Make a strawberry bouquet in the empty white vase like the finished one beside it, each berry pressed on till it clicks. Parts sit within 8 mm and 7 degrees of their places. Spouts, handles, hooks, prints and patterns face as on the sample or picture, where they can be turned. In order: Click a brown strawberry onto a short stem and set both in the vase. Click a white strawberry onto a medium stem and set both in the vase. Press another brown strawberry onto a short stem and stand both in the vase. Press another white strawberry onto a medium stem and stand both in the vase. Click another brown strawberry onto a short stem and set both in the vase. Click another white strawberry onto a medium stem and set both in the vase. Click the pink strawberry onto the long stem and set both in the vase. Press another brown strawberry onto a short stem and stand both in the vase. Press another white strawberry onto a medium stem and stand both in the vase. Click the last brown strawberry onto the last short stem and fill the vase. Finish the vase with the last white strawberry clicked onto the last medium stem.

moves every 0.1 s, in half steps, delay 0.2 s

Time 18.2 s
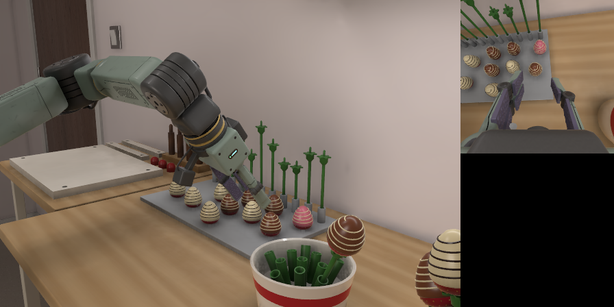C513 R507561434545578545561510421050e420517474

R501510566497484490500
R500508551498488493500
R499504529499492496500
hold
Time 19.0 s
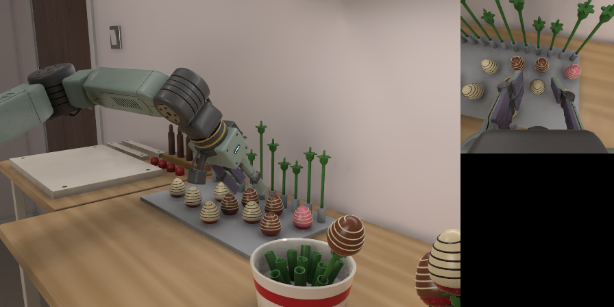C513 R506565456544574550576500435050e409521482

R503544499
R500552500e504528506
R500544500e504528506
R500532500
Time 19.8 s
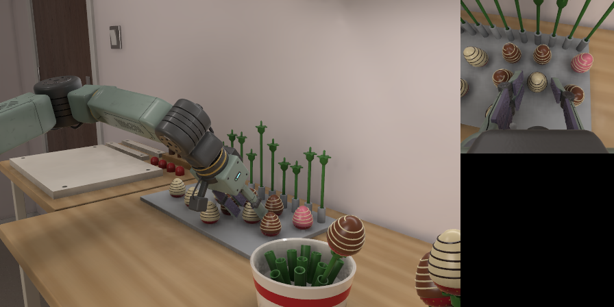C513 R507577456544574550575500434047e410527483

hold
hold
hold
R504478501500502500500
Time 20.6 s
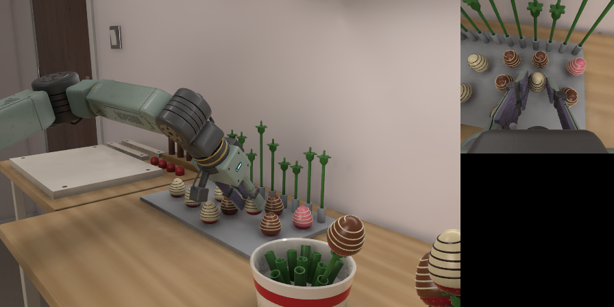C513 R508571456545574549573500432031e410525482

R537412510500516500500e501476492
R540416512501516498500e506476489
R545418511503518499500e511476487
R551426513501518498500
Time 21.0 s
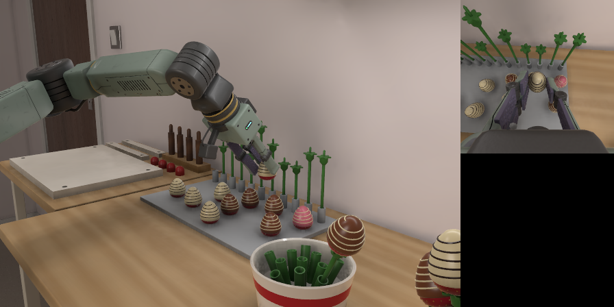C513 R515553458550575544566500425031e409519481

R552436514501518498500
R550454515501516498500
R549468512501514498500
R547484512500512500500
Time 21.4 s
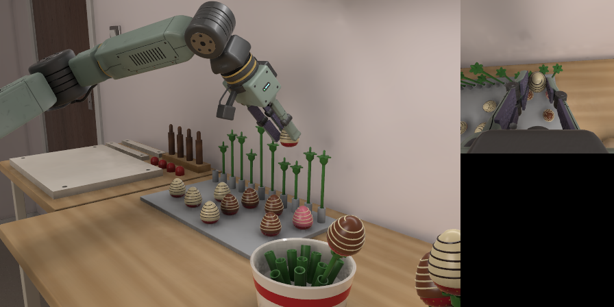C513 R526538461556574537555500417031e413515478

R539498511500508500500
R521502505501504498500
hold
R500500500
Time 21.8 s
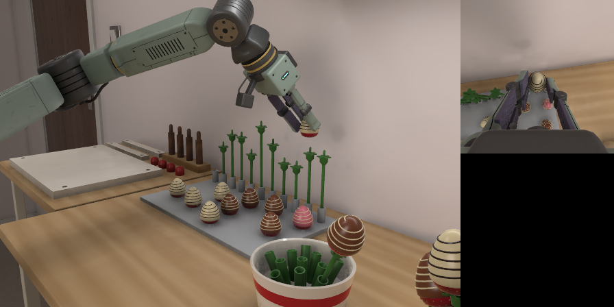C513 R535535463558575533549500413031e418515475

hold
R500504500
R498512499
R498524499
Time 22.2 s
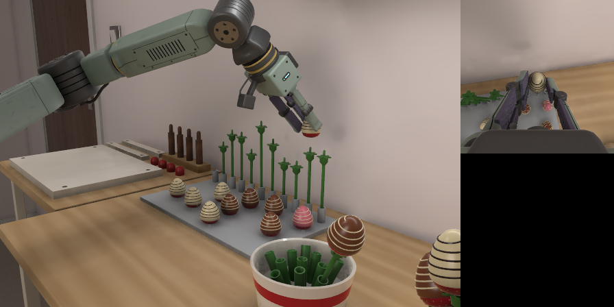C513 R535535463559574533549500413031e418515475

R500528500497500501500
R500526500
R498524499
R499524497
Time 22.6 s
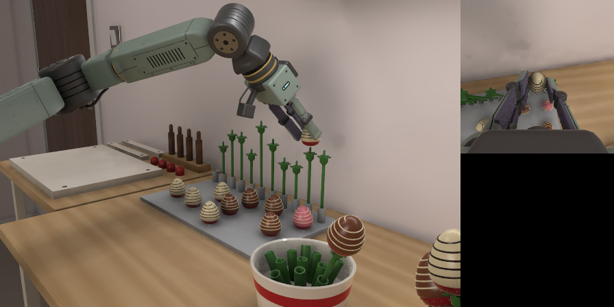C513 R535540463558575532549499413031e418517476

R500522500
R500522500
R502528501
R502534501
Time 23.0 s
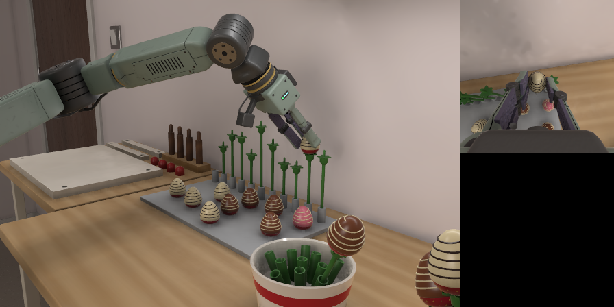C513 R535543463559574532549499413031e418519477

hold
R503532503
hold
hold
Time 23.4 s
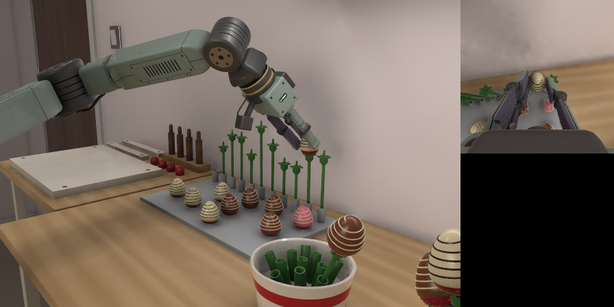C513 R535544462560573533549499413031e417519477

R505502504e508504496
R505472504
R505438504
R497414495503502499500
R486422474503502497500
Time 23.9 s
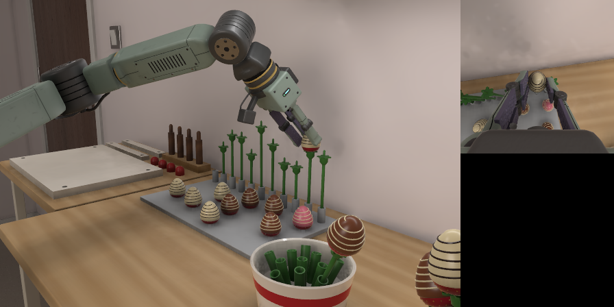C513 R535540463558575532549499413031e418519476

R476438452505504497500e501480490
R467444430507506498500e507494492
R461452415506506500500e506484487
R459460404506508500500e508474484
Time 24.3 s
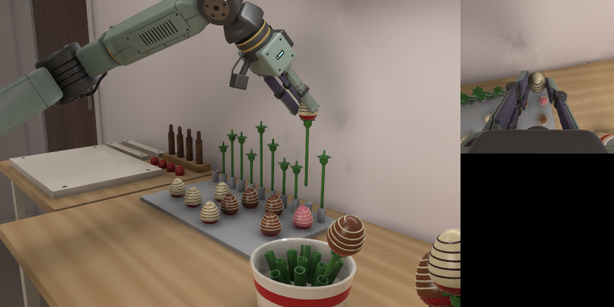C513 R532524456560573532546501411031e418512473

R458468399506510500500e521490482
R462478401506510502500e529496478
R467486398508510503500e527484471
R468492394508510501500e524474466
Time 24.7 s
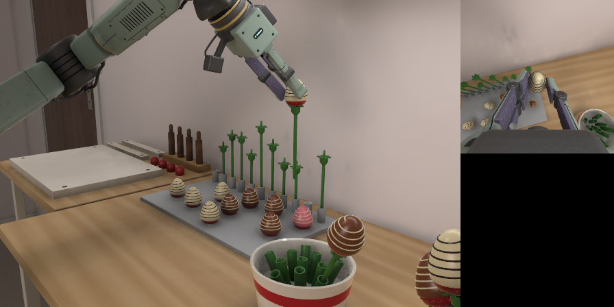C513 R521515432563571532540506408031e422509469

R471496393508510501500e528472461
R474500390508512503500e532474454
R480504390508512503500e534476448
R485508389506512500500e538478443
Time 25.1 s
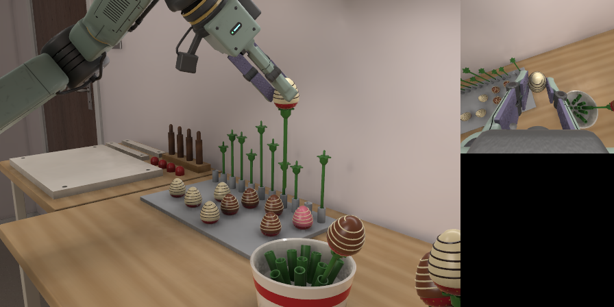C513 R516514412564570532534512407031e427504463

R490510393506510500500e539482441
R494514394506510500500
R497518398504512499500
R501518403504512499500e550516441
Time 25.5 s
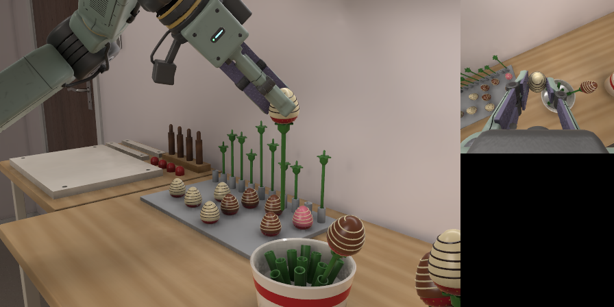C513 R513516388567568530526517405031e435499451

R504520415503510499500e553528442
R507520430503508499500e537520453
R505514449501506498500
R501508471500504500500
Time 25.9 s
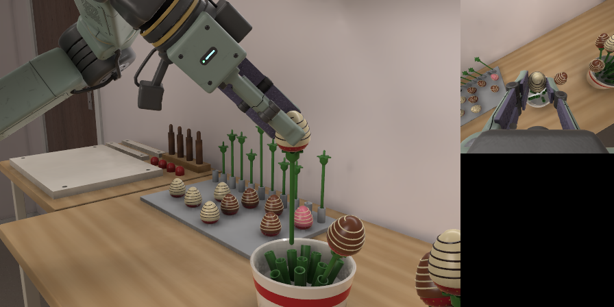C513 R513520368569567527519520404031e445501437

R501502490
hold
hold
R501506503499502497500
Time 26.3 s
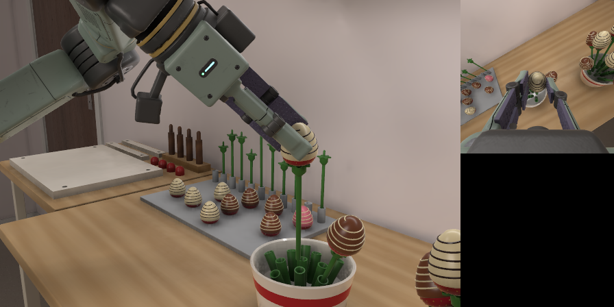C513 R513521363570567526517520404031e447501432

R501514504
R500518506
R501522504
R503528505
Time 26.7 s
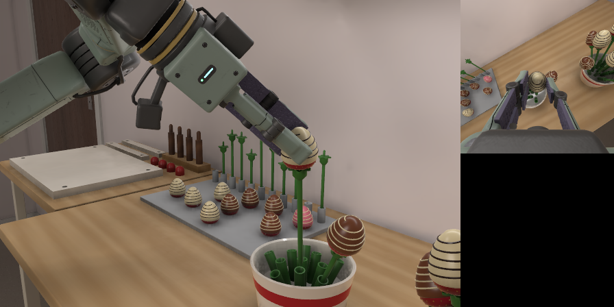C513 R514523364571566525516520403031e447502433

R502532507
R501532509
R502530507
R502524507
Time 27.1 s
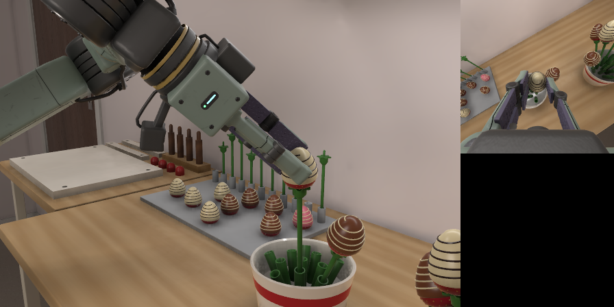C513 R514529365571566525516520403031e448504435

R501516504
R499508502
hold
hold
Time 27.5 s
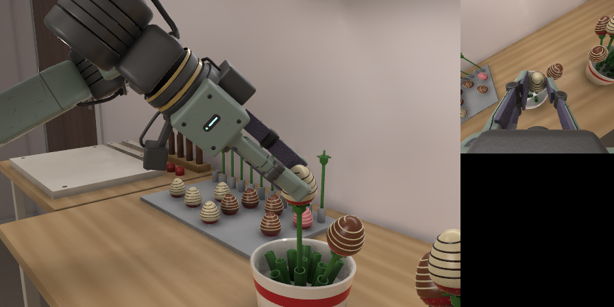C513 R514534366571566525516520403031e448507437

R500500500500500500519
hold
hold
hold
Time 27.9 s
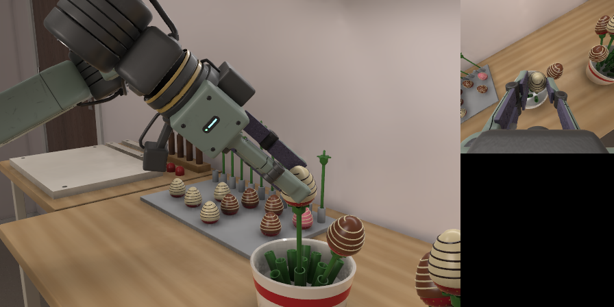C513 R514534366571566525516520403034e448507437

hold
hold
R497508497499498502500
R487524494497496501500
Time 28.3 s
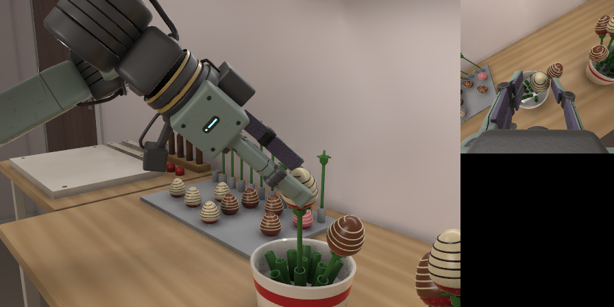C513 R514534366571566525516520403050e448507437

R478540497495492503500e511520499
R472546507495488503500e509522505
R475548525494484504500e503522516
R477548543492482504500e496524530
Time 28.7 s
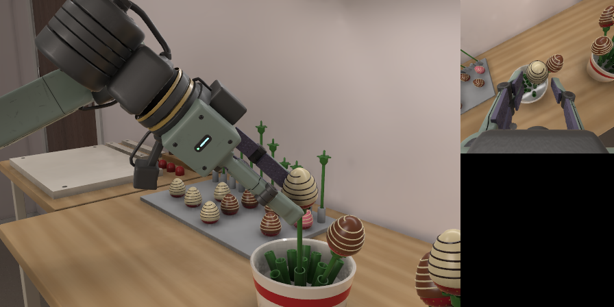C513 R511540366569568526520517404050e449509437

R482544559492480504500e490526543
R489540576492478504500
R495534589490476503500
R501528597490476503500e454496562
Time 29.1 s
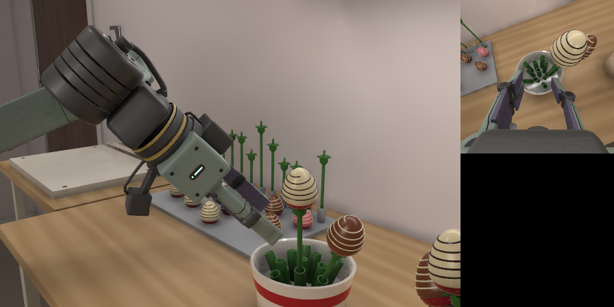C513 R506550376563571532533513406050e448514443

R505526603492476504500e448488560
R510524607492474504500e455508559
R515522606490474503500
R517520605490476503500
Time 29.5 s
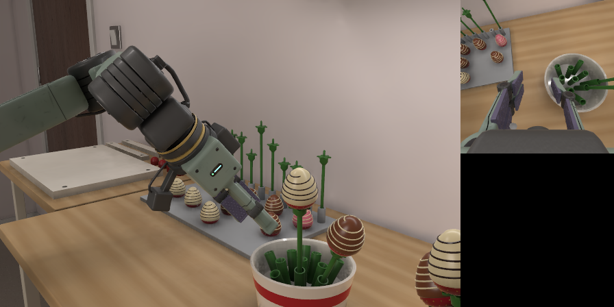C513 R507556398555574538549508413050e439515457

R517518605491476501500
R518518601493476502500
R520518591493480502500
R519514580494482500500
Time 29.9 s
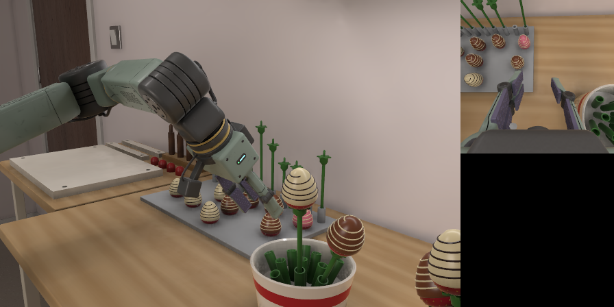C513 R510561421546578542564503424051e431519468

R515510568496484501500e483516518
R513510555497488501500e489516513
R509506537498492499500
R505502516
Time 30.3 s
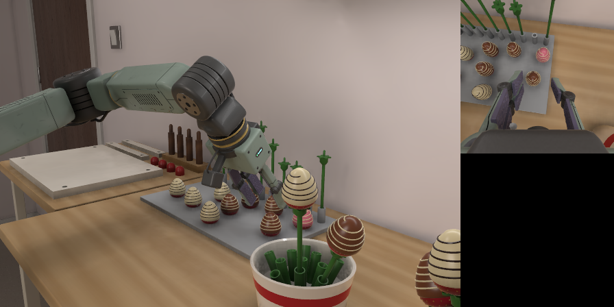C513 R514564437540581544574500432050e425523473

hold
hold
hold
hold
R500522500
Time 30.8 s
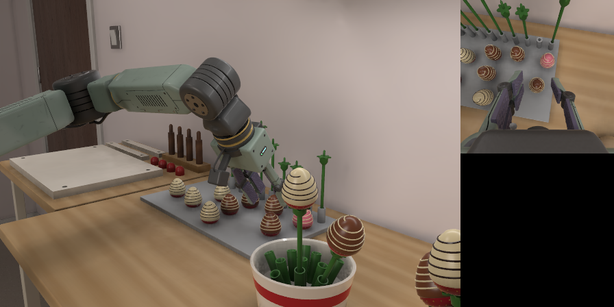C513 R515564441539581544575500434050e424524474

R498544499499500502500
R500552500
R500544500
R500532500
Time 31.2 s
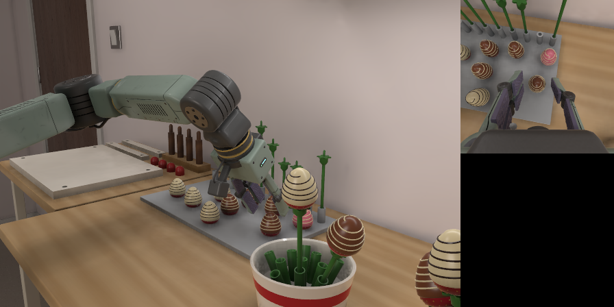C513 R515570441538581544575500434051e425526474

R500520500500500500477
R500510500
hold
R500500500
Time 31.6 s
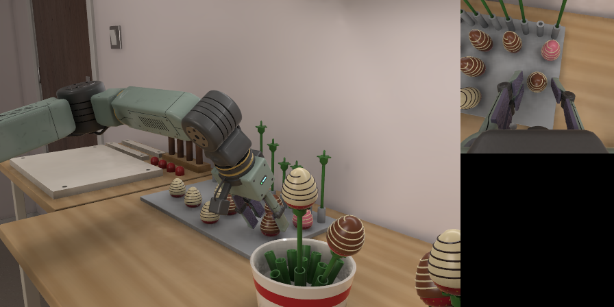C513 R515577441538581544575500434049e425529475

hold
hold
hold
hold
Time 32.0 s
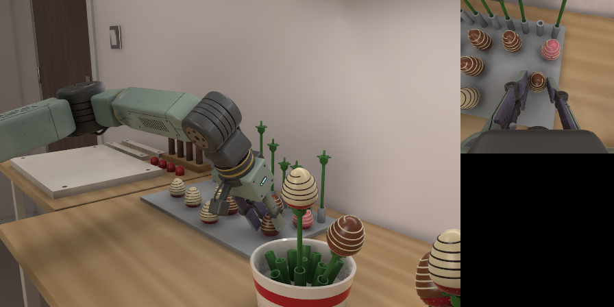C513 R515577441538581544575500434034e425529475

hold
R501478504500500500495
R505456510e496484499
R512436521e494478498
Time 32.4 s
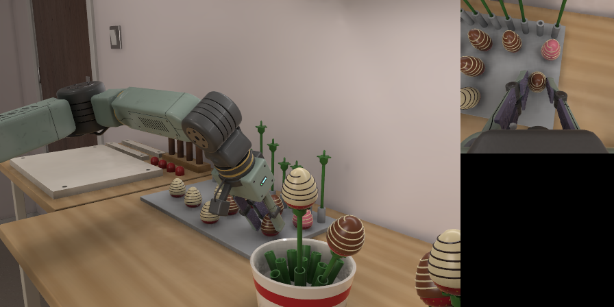C513 R515576441538581544575500434032e425529475

R519430532e495472496
R524424542e493468496
R528422549501500498500e496472494
R530426555
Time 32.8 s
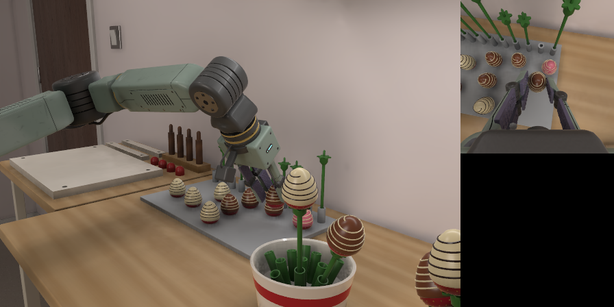C513 R518562446538581544575500434032e424525474

R533434558
R533448560
R531464559
R528480554
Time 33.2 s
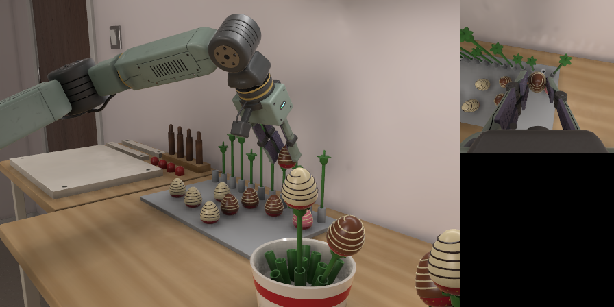C513 R525547458538581544575500434032e423519473

R521492543
R511498525
hold
R500502500
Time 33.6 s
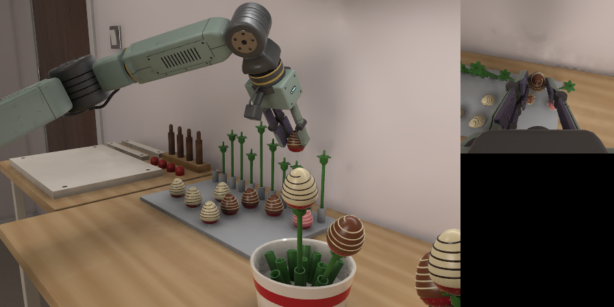C513 R530543469538581544575500434032e424517471

hold
hold
hold
R501512498
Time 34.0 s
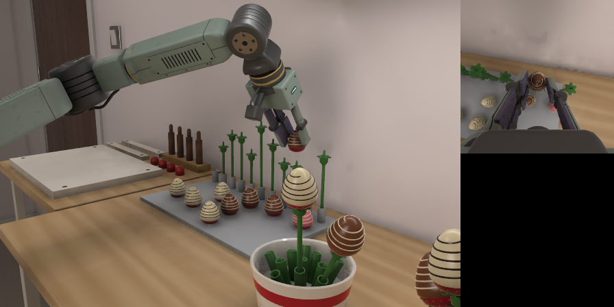C513 R530544469539581544575500434032e424517472

R501524498
R500528500
R500524500
R500524500
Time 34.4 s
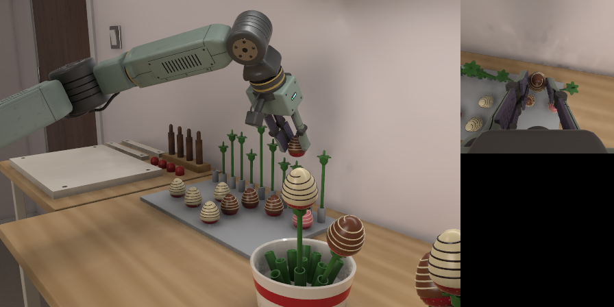C513 R531547469539581544575500434032e424518472

R500524500
R500522500
R500520500
R500526500
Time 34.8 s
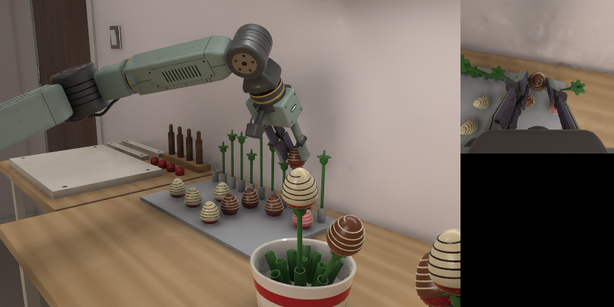C513 R531552469539581544575500434032e424521473

R500532500
R501530503
hold
hold
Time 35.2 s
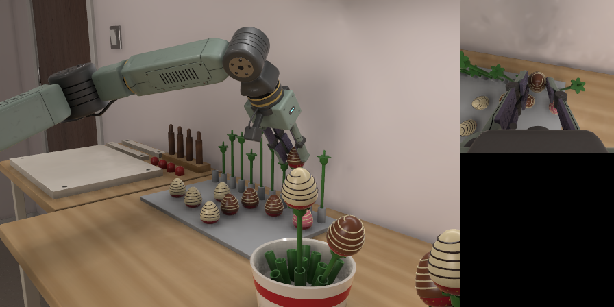C513 R530552468540579546575500434032e423521474

R503506503
R503480505e506496494
R503450503
R499428497
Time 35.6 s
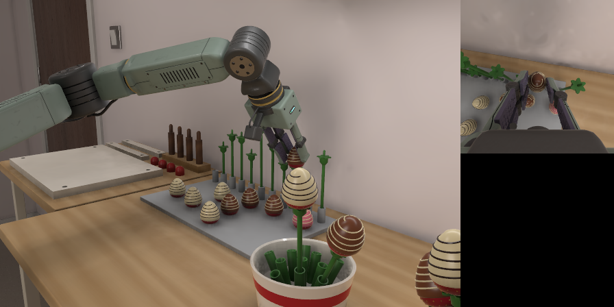C513 R530552469539581545575500434032e424521473

R496430488
R494444479502504501500
R489456458503506503500
R483462437503508505500
